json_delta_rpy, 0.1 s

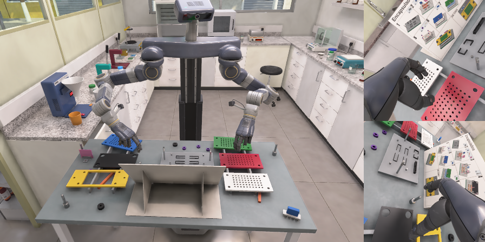R 390 -309 153, 0 -1 -100, 37 93 -1, 96, tips 15 -12 123, 24 105 124, 6 106 125, -10 40 66, -22 39 59. L 389 241 167, 0 0 -100, -89 45 0, 47, tips 15 -16 125, 24 -78 125, 6 -78 125, -10 -41 66, -22 -39 60. Base. Camera 1283 -4 854, -85 -4 -52, -3 100 -2

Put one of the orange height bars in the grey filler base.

{"right": {"position": {"x": 4.0, "y": -4.3, "z": -3.6}, "thumb": {"thumb_x": 0.2, "thumb_y": 1.7, "thumb_z": 0.9}, "index": {"index_x": 0.8, "index_y": -3.3, "index_z": 1.1}, "middle": {"middle_x": 0.0, "middle_y": -1.0, "middle_z": 0.0}}, "left": {"position": {"x": 8.4, "y": 6.1, "z": -2.4}}}
